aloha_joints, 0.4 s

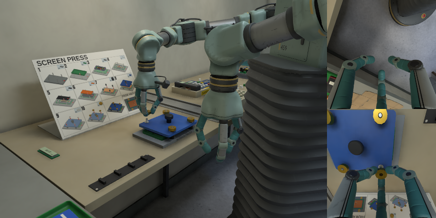R joints 82 19 -88 74 -131 104 -167, 580 -94 888, 0 0 -100, 99 17 0, 21, tips 0 -19 147, 16 9 146, -16 9 147. L joints 109 51 -124 112 -109 81 -130, 452 291 921, 0 0 -100, -96 -29 0, 36, tips 0 26 146, 23 -13 147, -23 -13 147. Torso joints 374. Base. Camera 675 832 1229, -16 -93 -34, -99 16 0
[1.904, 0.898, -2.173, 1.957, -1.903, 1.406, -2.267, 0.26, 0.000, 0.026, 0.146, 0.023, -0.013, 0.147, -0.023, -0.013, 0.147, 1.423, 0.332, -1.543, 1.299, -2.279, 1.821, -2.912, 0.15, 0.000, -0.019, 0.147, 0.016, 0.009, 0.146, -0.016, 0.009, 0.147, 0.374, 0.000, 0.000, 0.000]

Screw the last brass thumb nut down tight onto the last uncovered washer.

[1.904, 0.898, -2.173, 1.957, -1.903, 1.406, -2.267, 0.26, 0.000, 0.027, 0.146, 0.023, -0.014, 0.147, -0.023, -0.013, 0.146, 1.394, 0.331, -1.548, 1.282, -2.287, 1.791, -2.903, 0.04, 0.000, -0.006, 0.141, 0.004, 0.000, 0.140, -0.004, 0.000, 0.140, 0.374, 0.000, 0.000, 0.000]
